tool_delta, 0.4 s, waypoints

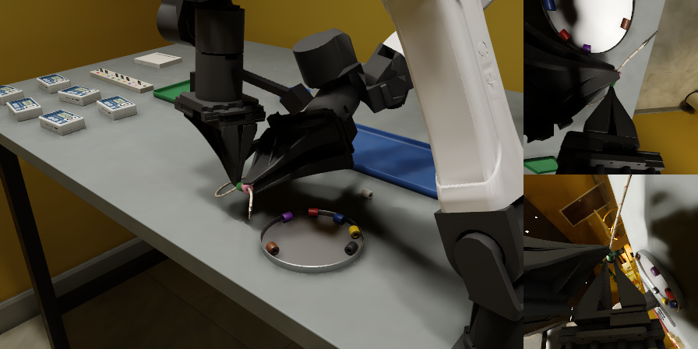R -24 295 571, -44 21 -87, 35 94 5, 11. L -46 296 589, -9 99 -9, -82 -13 -56, 0. Camera 358, -2 45 89, 100 5 0

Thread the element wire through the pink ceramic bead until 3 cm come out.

R500500500500500500499 L500500500500500500500
